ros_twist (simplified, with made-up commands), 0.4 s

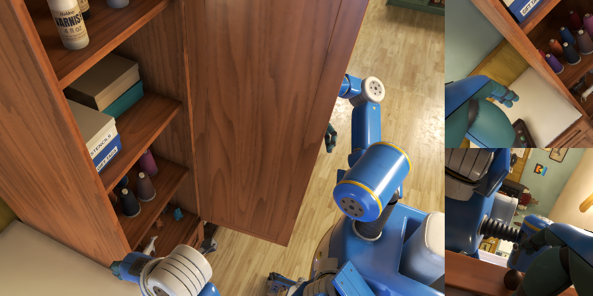R 280 -119 1317, -13 93 -34, -97 -5 24, 96, tips 15 -13 123, 21 104 125, 4 107 125. L 445 453 1384, 0 0 -100, -100 0 0, 96, tips 15 12 123, 21 -106 124, 4 -106 125. Base. Camera 203 612 2079, 30 -59 -75, -89 -46 1

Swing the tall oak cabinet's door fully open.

right_twist: {linear: {x: 0.016, y: -0.113, z: 0.000}, angular: {x: 0.00, y: 0.00, z: 0.00}}
right_gripper: {position: 0.096}
right_thumb: {thumb_x: 0.000, thumb_y: 0.000, thumb_z: 0.000}
right_index: {index_x: 0.000, index_y: 0.000, index_z: 0.000}
right_middle: {middle_x: 0.000, middle_y: 0.000, middle_z: 0.000}
left_twist: {linear: {x: 0.000, y: 0.000, z: 0.000}, angular: {x: 0.00, y: 0.00, z: 0.00}}
left_gripper: {position: 0.096}
left_thumb: {thumb_x: 0.000, thumb_y: 0.000, thumb_z: 0.000}
left_index: {index_x: 0.000, index_y: 0.000, index_z: 0.000}
left_middle: {middle_x: 0.000, middle_y: 0.000, middle_z: 0.000}
cmd_vel: {linear: {x: 0.000, y: 0.000}, angular: {z: 0.000}}
